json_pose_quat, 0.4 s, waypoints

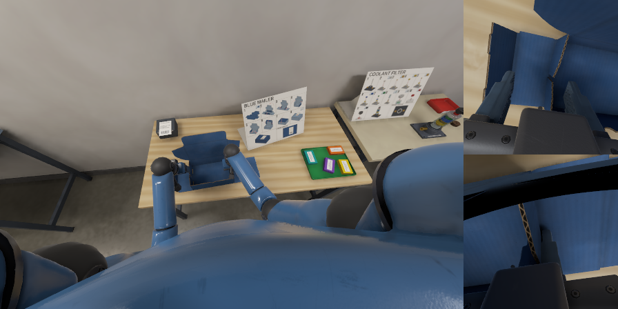R 462 -78 15, 0 0 -100, 0 -100 0, 6. L 461 190 120, 33 -5 -94, 0 -100 6, 68. Base. Head -10 60. Camera 93 -12 861, 49 -9 -87, -18 -98 0
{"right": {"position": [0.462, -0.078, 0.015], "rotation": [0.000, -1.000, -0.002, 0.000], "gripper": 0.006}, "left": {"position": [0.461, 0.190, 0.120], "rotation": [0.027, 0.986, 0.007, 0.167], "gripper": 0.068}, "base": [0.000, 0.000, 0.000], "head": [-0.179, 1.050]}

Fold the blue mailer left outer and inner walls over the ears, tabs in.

{"right": {"position": [0.461, -0.079, 0.008], "rotation": [0.001, -1.000, -0.002, -0.001], "gripper": 0.000}, "left": {"position": [0.465, 0.277, 0.109], "rotation": [0.136, 0.982, 0.024, 0.130]}, "base": [0.000, 0.000, 0.001], "head": [-0.178, 1.050]}
